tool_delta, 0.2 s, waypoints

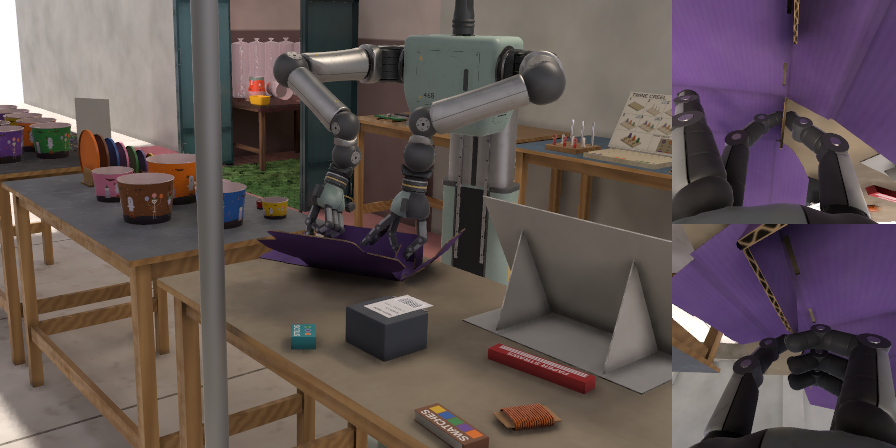R -54 567 2010, -36 89 -29, 70 5 -72, 0, tips 0 0 145, 23 11 109, 0 12 108, -23 11 108. L 169 552 1843, -13 98 -11, 89 7 -44, 0, tips 0 8 144, 23 -94 136, 0 -7 146, -23 -96 135. Base. Camera 625, 0 25 97, 100 -1 0

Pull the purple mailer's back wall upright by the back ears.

R500500501500500500501t500501499i500500501m500500500r500500500 L511501504500498500500t500484492i500506503m500523486r500507505 B500500500
